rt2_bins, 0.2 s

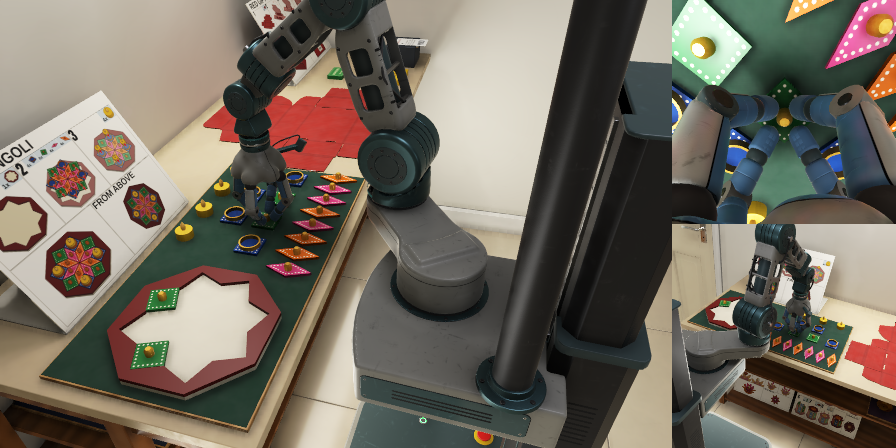R 456 -176 36, 0 0 -100, -3 100 0, 21, tips 0 -20 157, 20 0 157, 0 21 157, -20 0 157. Base. Camera 7 636 665, 27 -76 -59, -95 -31 -4

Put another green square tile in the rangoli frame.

0 128 128 126 128 128 128 219 128 127 129 128 128 128 128 128 128 128 128 128 128 128 128
